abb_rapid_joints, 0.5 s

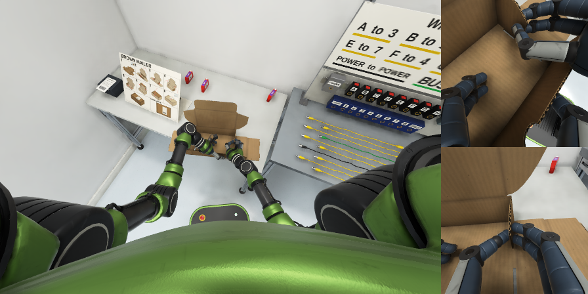R joints -16 -17 91 67 -17 37, 513 -127 823, 85 -18 -49, -20 -98 1, 0, tips 0 -13 143, 12 3 145, -12 2 146. L joints -13 11 71 51 -103 28, 475 -24 810, 15 -53 -83, -91 -40 9, 89, tips 0 54 146, 12 -53 147, -12 -52 147. Torso joints 695. Base. Camera 86 -5 1679, 43 -4 -90, -8 -100 0
T_ROB_R: MoveAbsJ [-15.5,-17.4,90.5,66.9,-17.0,37.0], vmax, fine, tool0;
T_ROB_R: g_MoveTo 0.0;
T_ROB_R: Set_thumb [0.0,-13.1,143.5];
T_ROB_R: Set_index [11.5,3.4,144.7];
T_ROB_R: Set_middle [-11.5,1.6,146.3];
T_ROB_L: MoveAbsJ [-12.9,10.7,70.8,50.6,-103.1,27.7], vmax, fine, tool0;
T_ROB_L: g_MoveTo 89.0;
T_ROB_L: Set_thumb [0.0,53.6,145.9];
T_ROB_L: Set_index [11.5,-53.1,146.9];
T_ROB_L: Set_middle [-11.5,-51.9,146.9];
Set_torso [695.2];
Set_base [0.0,0.0,0.0];

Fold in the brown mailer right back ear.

T_ROB_R: MoveAbsJ [-16.2,-17.6,89.1,74.9,-15.3,29.1], vmax, fine, tool0;
T_ROB_R: Set_thumb [0.0,-3.1,139.4];
T_ROB_R: Set_index [11.5,-2.5,141.7];
T_ROB_R: Set_middle [-11.5,-10.4,140.3];
T_ROB_L: MoveAbsJ [-12.9,10.8,71.0,50.6,-103.3,27.8], vmax, fine, tool0;
T_ROB_L: g_MoveTo 93.8;
T_ROB_L: Set_thumb [0.0,51.6,146.2];
T_ROB_L: Set_index [11.5,-53.4,146.9];
T_ROB_L: Set_middle [-11.5,-65.5,145.8];
Set_torso [693.3];
Set_base [0.1,0.1,0.0];
